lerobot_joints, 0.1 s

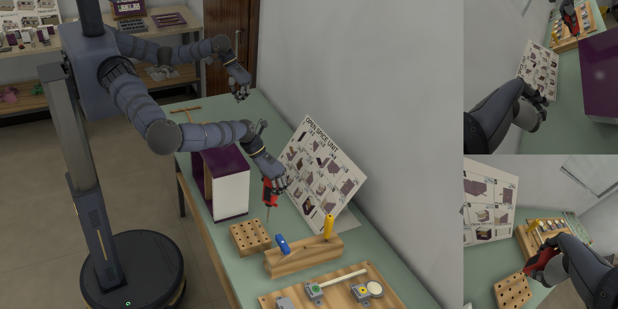R joints 31 93 -52 109 45 -65 93, 428 -572 1127, 0 -1 -100, 52 -86 1, 35, tips 16 21 124, 21 71 126, 4 71 126, -12 70 121, -28 66 109. L joints 60 -1 -53 81 53 -80 -2, 533 -143 1204, -2 1 -100, -42 91 1, 2, tips 14 -34 120, 26 -51 126, 4 -50 126, -10 -43 56, -22 -42 51. Torso joints 927. Base. Camera -183 -1413 2086, 37 69 -63, 88 -47 1
{"right_j1.pos": 30.5, "right_j2.pos": 93.2, "right_j3.pos": -52.2, "right_j4.pos": 108.6, "right_j5.pos": 45.0, "right_j6.pos": -65.0, "right_j7.pos": 92.8, "right_grip.pos": 36, "right_thumb_x.pos": 16.4, "right_thumb_y.pos": 20.8, "right_thumb_z.pos": 124.3, "right_index_x.pos": 20.6, "right_index_y.pos": 71.0, "right_index_z.pos": 125.6, "right_middle_x.pos": 4.1, "right_middle_y.pos": 70.6, "right_middle_z.pos": 125.7, "right_ring_x.pos": -12.0, "right_ring_y.pos": 70.2, "right_ring_z.pos": 121.5, "right_little_x.pos": -28.0, "right_little_y.pos": 65.6, "right_little_z.pos": 109.3, "left_j1.pos": 60.2, "left_j2.pos": -1.2, "left_j3.pos": -53.2, "left_j4.pos": 81.1, "left_j5.pos": 52.6, "left_j6.pos": -80.3, "left_j7.pos": -1.8, "left_grip.pos": 2, "left_thumb_x.pos": 13.5, "left_thumb_y.pos": -33.9, "left_thumb_z.pos": 119.9, "left_index_x.pos": 25.7, "left_index_y.pos": -50.9, "left_index_z.pos": 125.9, "left_middle_x.pos": 4.4, "left_middle_y.pos": -50.3, "left_middle_z.pos": 125.6, "left_ring_x.pos": -10.1, "left_ring_y.pos": -42.5, "left_ring_z.pos": 56.4, "left_little_x.pos": -21.9, "left_little_y.pos": -41.5, "left_little_z.pos": 51.4, "t1.pos": 926.9, "forward.pos": 0.0, "left.pos": 0.0, "turn_left.pos": 0.0}

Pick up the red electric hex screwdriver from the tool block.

{"right_j1.pos": 28.8, "right_j2.pos": 96.5, "right_j3.pos": -54.2, "right_j4.pos": 114.1, "right_j5.pos": 43.4, "right_j6.pos": -59.1, "right_j7.pos": 92.0, "right_grip.pos": 20, "right_thumb_x.pos": 17.4, "right_thumb_y.pos": 71.8, "right_thumb_z.pos": 99.3, "right_index_x.pos": 19.6, "right_index_y.pos": 40.1, "right_index_z.pos": 113.7, "right_middle_x.pos": 4.8, "right_middle_y.pos": 53.4, "right_middle_z.pos": 119.4, "right_ring_x.pos": -11.7, "right_ring_y.pos": 63.2, "right_ring_z.pos": 119.6, "right_little_x.pos": -27.9, "right_little_y.pos": 65.4, "right_little_z.pos": 109.3, "left_j1.pos": 60.2, "left_j2.pos": -1.2, "left_j3.pos": -53.2, "left_j4.pos": 81.2, "left_j5.pos": 52.6, "left_j6.pos": -80.3, "left_j7.pos": -1.7, "left_grip.pos": 0, "left_thumb_x.pos": 20.5, "left_thumb_y.pos": -76.9, "left_thumb_z.pos": 94.9, "left_index_x.pos": 17.7, "left_index_y.pos": -27.9, "left_index_z.pos": 112.9, "left_middle_x.pos": 2.4, "left_middle_y.pos": -28.3, "left_middle_z.pos": 109.6, "left_ring_x.pos": -10.0, "left_ring_y.pos": -41.8, "left_ring_z.pos": 58.1, "left_little_x.pos": -21.4, "left_little_y.pos": -40.8, "left_little_z.pos": 53.2, "t1.pos": 927.0, "forward.pos": -0.2, "left.pos": 0.0, "turn_left.pos": 0.0}
